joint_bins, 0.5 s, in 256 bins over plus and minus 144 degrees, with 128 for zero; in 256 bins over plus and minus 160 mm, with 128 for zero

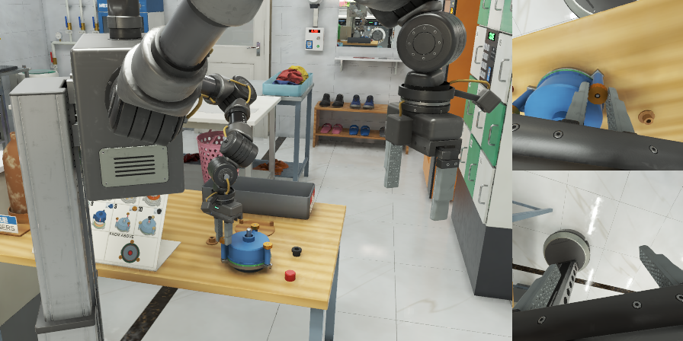R joints -19 131 19 112 -69 33 132, 415 -478 505, 0 0 -100, 0 -100 0, 110. L joints 71 33 -124 126 -60 -39 -149, 288 242 96, 0 0 -100, -55 84 0, 25. Torso joints 894. Base. Camera 30 -1045 765, 25 91 -33, 96 -26 1

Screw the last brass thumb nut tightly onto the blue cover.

128 128 128 128 128 128 128 255 128 128 127 128 129 128 122 39 128 128 128 128
